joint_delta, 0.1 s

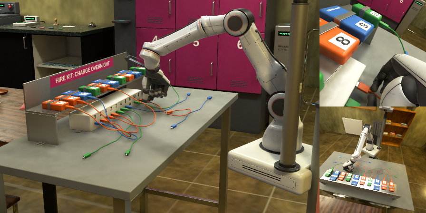R joints -19 27 89 -55 67 89, 715 122 838, 13 17 -98, 40 -91 -10, 0, tips 25 51 155, 26 80 157, 9 61 105, -14 57 94, -30 55 85. Torso joints 360. Base. Camera -797 1453 1401, 70 -66 -28, -68 -73 0

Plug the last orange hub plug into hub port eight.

R500501497500502498501t500504500i501494499m500501500r500500500l500500500
